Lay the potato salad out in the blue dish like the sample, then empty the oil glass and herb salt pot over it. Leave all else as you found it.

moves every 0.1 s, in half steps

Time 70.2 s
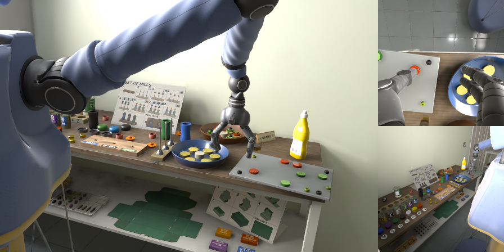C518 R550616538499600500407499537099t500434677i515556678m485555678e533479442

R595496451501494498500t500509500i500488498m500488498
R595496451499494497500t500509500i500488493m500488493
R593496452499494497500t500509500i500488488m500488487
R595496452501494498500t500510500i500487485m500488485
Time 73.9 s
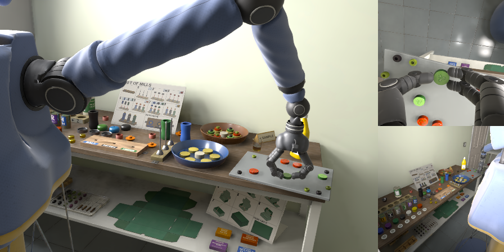C518 R596627514501600500403501526027t500473658i515522660m485523660e535482442

R457438543
R435460567
R425478579499502502500
R420490581
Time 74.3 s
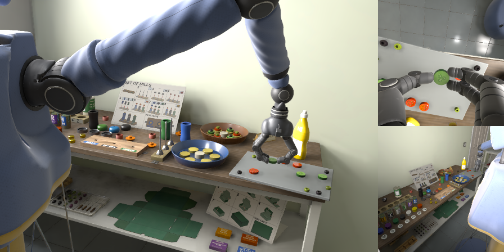C518 R583620528500600500404500528027t500473658i515522660m485523660e533479444

R418496581500502500500
R418498581500502500500
R420498581
R420498581501502503500
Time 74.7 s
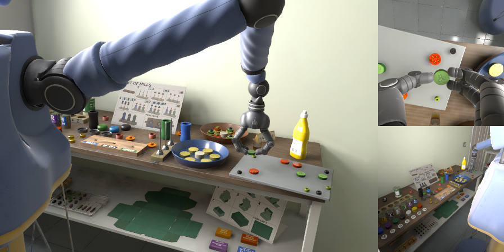C518 R566620546501600500404501529027t500473658i515522660m485523660e538484450

R420498581
R418496581499502502500
R417496583500502500500
R422498580
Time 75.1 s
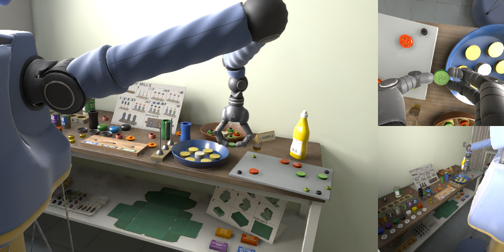C518 R549620564500600500405501530027t500473658i515522660m485523660e544493461

R428500574502502501500
R433500567e527564555
R443502553e522558551
R454504544e513534546
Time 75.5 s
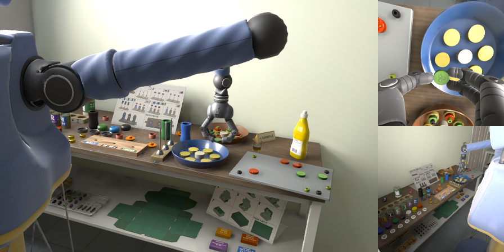C518 R537621577500600500405500531027t500473658i515522660m485523660e549504473

R460504540501502503500
R461510536e497490549
R468520530e494482546
R477520518
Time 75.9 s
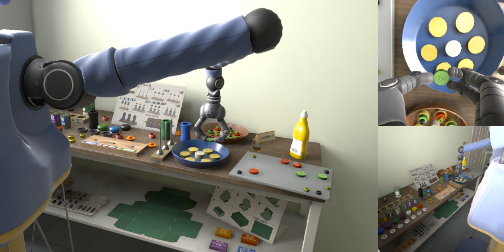C518 R530625584500600499405500532027t500473658i515522660m485523660e548501483

R489510509
hold
hold
hold
